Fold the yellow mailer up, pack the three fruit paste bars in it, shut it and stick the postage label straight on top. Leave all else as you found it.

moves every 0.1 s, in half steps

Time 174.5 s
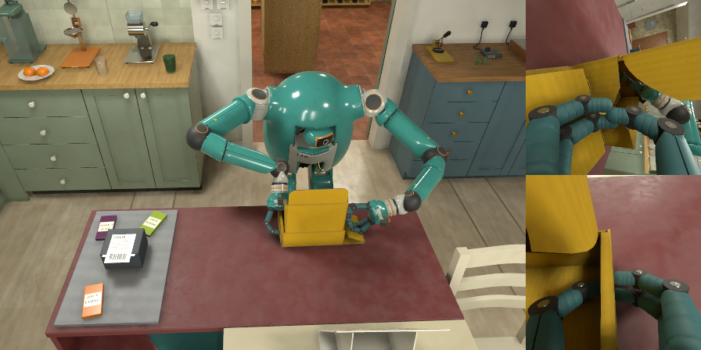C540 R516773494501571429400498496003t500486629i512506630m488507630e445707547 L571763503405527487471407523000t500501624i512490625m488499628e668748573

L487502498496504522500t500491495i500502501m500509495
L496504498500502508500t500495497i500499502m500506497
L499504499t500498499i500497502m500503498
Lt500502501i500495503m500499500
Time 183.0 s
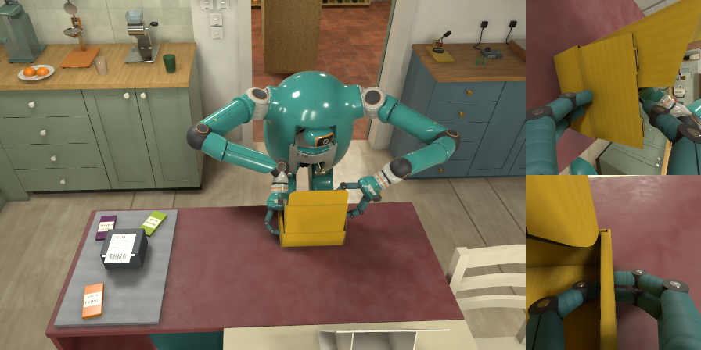C540 R516773494501570429400498497003t500486630i512506630m488506630e445708547 L567750508419555480442420516071t500548646i512466644m488453646e672725566

L503518495504510534500i500453495
L506516495502510536500i500453494
L506516495502508536500i500454493
L509514495504508534500i500455492
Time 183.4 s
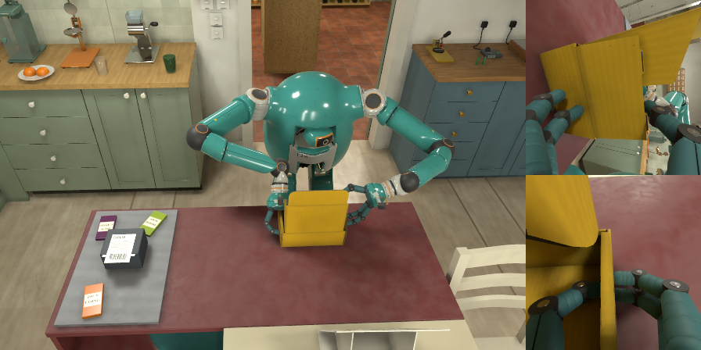C540 R516773494501571429400498497003t500486630i512506630m488507630e445708547 L569750508407535486463409517089t500548646i512431644m488453646e672739571

L510494496501508534500i500510502
L513496499501508531500t500489499i500521507m500509500
L511500498500506530500t500477497i500532508m500520499
L509504498500504524500t500467493i500532504m500528497
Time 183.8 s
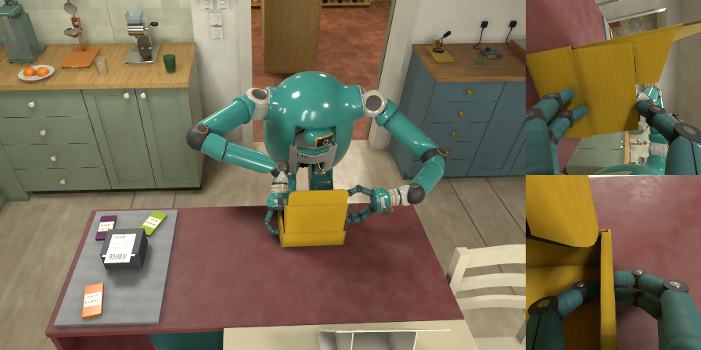C540 R516773494501571429400498497003t500486630i512506630m488506630e445708547 L572748507401511491487403519062t500533644i512446647m488461646e669751575

L504504499501502516500t500476494m500522497
Lt500483490i500518499m500517491
L496510498t500491489i500509499m500503493
Lt500498491i500501499m500494495
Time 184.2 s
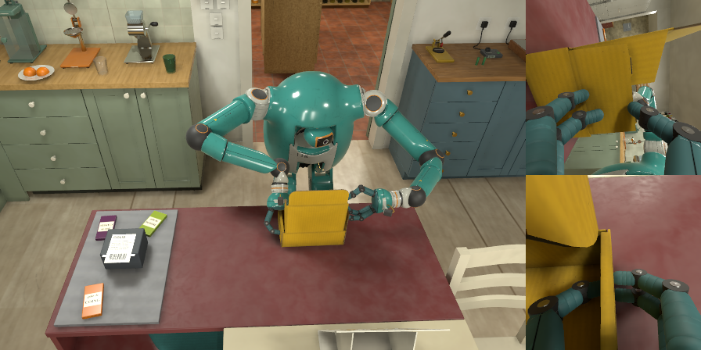C540 R516773494501571429400498497003t500486630i512506630m488506630e445707547 L573748507401506491492402519040t500527639i512460647m488479638e668754577

Lt500502495i500495500m500488500
Lt500504498i500492500m500489501
Li500491500m500493499
Lt500507504i500490500m500489506
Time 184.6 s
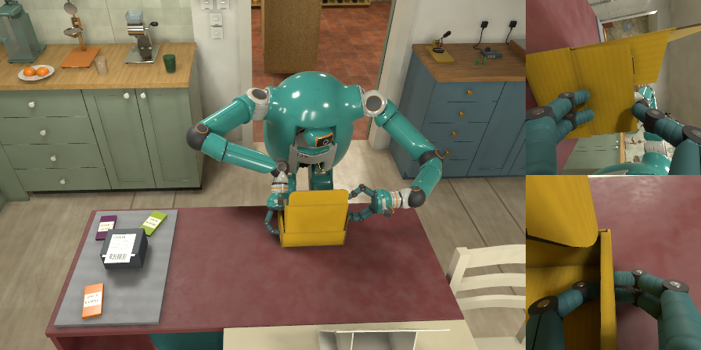C540 R516773494501571429400498497003t500486630i512506630m488506630e445707547 L572748507401506491492402519050t500531635i512461647m488468638e668755577

Lt500517510i500491499m500486508
Lt500515509i500489499
Lt500511506i500488500m500493504
Lt500504502i500486500m500497501
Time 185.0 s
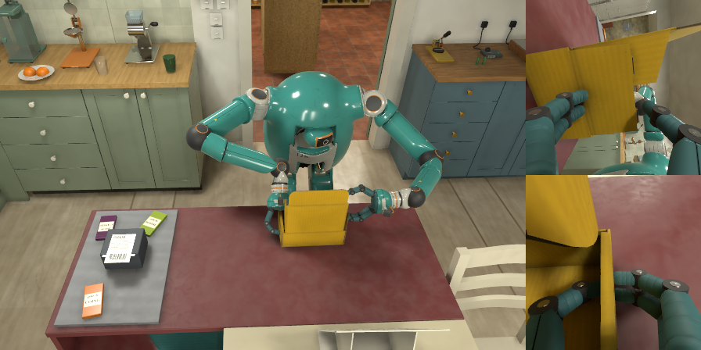C540 R516773494501571429400498497003t500486630i512506630m488506630e445707547 L572748507401506491492402519076t500548645i512455646m488454646e668755577

Li500495497m500504497
L504502499500504508500t500493494i500511489m500511488
L511502498499506520500t500488489i500513490m500507493
L510512496498504518500m500505493
